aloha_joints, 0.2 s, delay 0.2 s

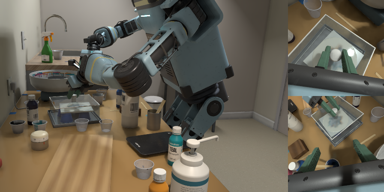R joints 73 73 -70 128 -93 39 -28, 400 -192 873, 22 67 -71, 95 -30 0, 84. L joints 72 30 -76 108 -141 54 22, 475 -8 794, 36 -55 -75, -82 -57 1, 28. Torso joints 423. Base. Camera 455 1231 1117, -23 -94 -25, -97 23 5
[1.252, 0.522, -1.318, 1.892, -2.458, 0.935, 0.378, 0.26, 1.269, 1.272, -1.227, 2.234, -1.616, 0.680, -0.492, 0.76, 0.423, 0.000, 0.000, 0.000]

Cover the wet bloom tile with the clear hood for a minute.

[1.256, 0.520, -1.319, 1.896, -2.457, 0.953, 0.381, 0.55, 1.269, 1.273, -1.227, 2.235, -1.616, 0.680, -0.491, 0.76, 0.423, 0.000, 0.000, 0.000]
